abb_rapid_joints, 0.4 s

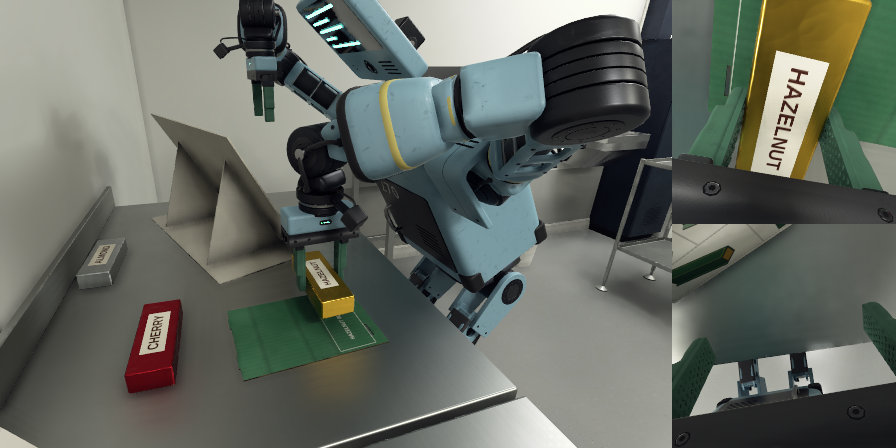R joints 158 35 -88 102 -53 105 -107, 407 -148 271, 0 0 -100, 0 -100 0, 110. L joints -10 128 42 124 112 -70 146, 417 269 58, 0 -1 -100, 100 0 0, 52. Torso joints 369. Base. Camera 596 773 371, -35 -86 -38, -93 37 1
T_ROB_R: MoveAbsJ [158.3,35.1,-88.3,102.3,-53.1,105.3,-107.2], vmax, fine, tool0;
T_ROB_R: g_MoveTo 110.0;
T_ROB_L: MoveAbsJ [-9.9,128.5,41.9,124.4,112.4,-70.2,146.1], vmax, fine, tool0;
T_ROB_L: g_MoveTo 52.4;
Set_torso [369.0];
Set_base [0.0,0.0,0.0];

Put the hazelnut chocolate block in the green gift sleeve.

T_ROB_L: MoveAbsJ [-8.7,121.4,36.3,127.9,106.2,-70.0,144.3], vmax, fine, tool0;
T_ROB_L: g_MoveTo 49.9;
Set_base [-0.2,0.1,0.0];
